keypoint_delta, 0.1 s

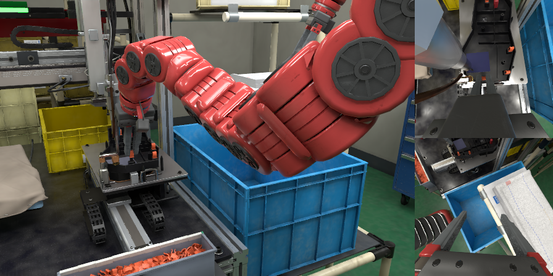R 240 107 997, -43 90 8, 11 -3 99, 80. L -188 305 830, -20 89 40, 89 0 45, 9. Camera 1304, 0 31 95, 100 0 0

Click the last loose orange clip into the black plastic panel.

R500500500500500500500500500 L500507499491501497507501505
